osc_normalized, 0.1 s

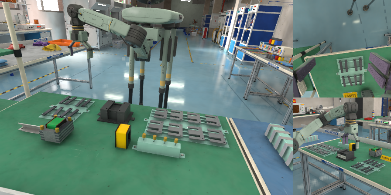R 559 -274 229, 0 0 -100, 0 100 0, 120. Base. Camera 1419 434 466, -86 -28 -42, -33 94 6

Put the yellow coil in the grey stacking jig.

[0.000, 0.000, 0.000, 0.000, 0.000, 0.000, -1.00, 0.157, 0.046, 0.044]
